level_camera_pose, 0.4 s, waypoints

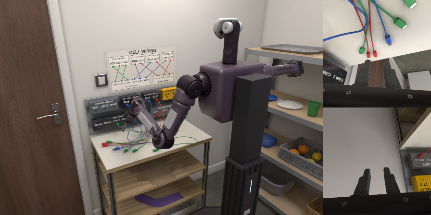R 437 580 1699, -50 65 58, -76 0 -65, 26. L -257 656 1323, -55 83 0, -1 -1 -100, 26. Base. Camera 792, -1 36 93, 100 2 0
R609645675450565558424500435026 L436664581445583500499499400026 B500500500

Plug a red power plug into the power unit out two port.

L410681584447584488521499402026
